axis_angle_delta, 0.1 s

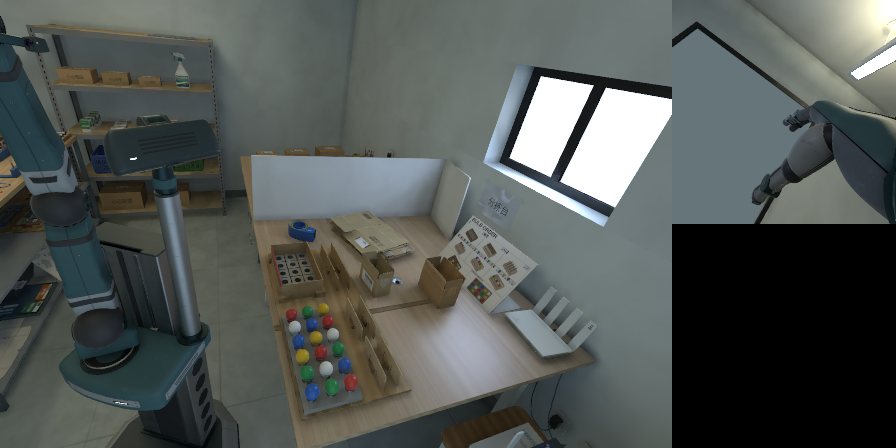R 280 187 1708, 64 55 -54, 48 27 84, 96, tips 15 -12 123, 24 105 124, 6 106 125. Base. Camera 523 664 1761, -85 -13 -51, -21 97 10

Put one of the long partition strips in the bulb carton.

position: 0.0 0.0 0.0; rotation: -0.07 -0.03 -1.00 0.1; thumb: 0.0 0.0 0.0; index: -0.1 0.0 0.0; middle: -0.1 0.0 0.0
base: -0.5 0.0 0.2
